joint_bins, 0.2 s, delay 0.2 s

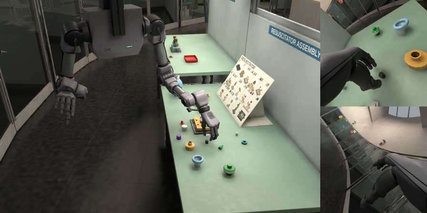R joints -20 14 135 -23 -35 16, 450 -343 342, 69 -31 -65, 71 12 69, 96, tips 15 -12 123, 26 105 124, 5 106 125, -16 106 122, -40 102 103. L joints -9 14 99 4 -54 15, 434 368 46, 0 0 -100, -98 -18 0, 41, tips 15 -18 125, 23 -75 125, 5 -75 125, -11 -40 66, -27 -37 59. Torso joints 514. Base. Camera 1560 -398 916, -82 35 -45, 40 92 -2

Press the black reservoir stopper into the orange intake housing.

128 128 128 128 128 128 255 128 128 128 128 128 128 128 128 128 128 128 128 128 128 128 128 127 127 127 129 128 87 128 124 128 128 133 128 128 132 128 128 128 128 128 128 128 128 128 128 128
